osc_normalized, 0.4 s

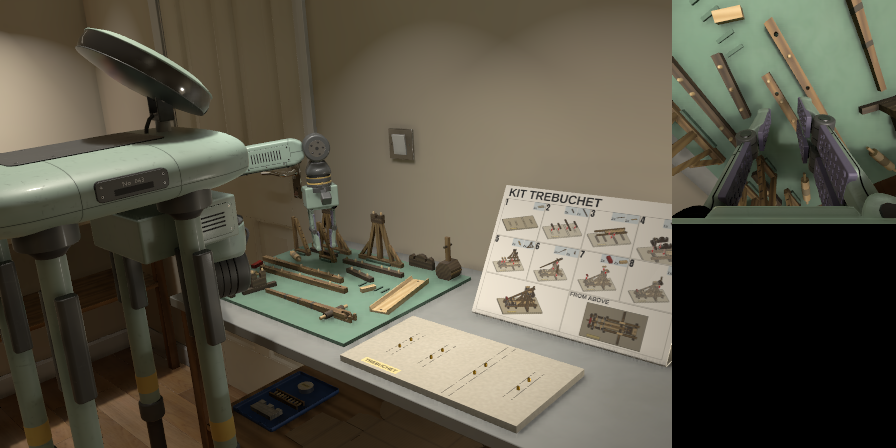R 631 117 937, -3 -4 -100, -86 51 1, 28. Base. Camera -460 -1110 1454, 65 71 -28, 71 -69 -8

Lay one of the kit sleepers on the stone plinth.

[0.316, -0.270, -0.234, 0.060, -0.017, 0.436, 0.53, 0.000, 0.000, 0.000]
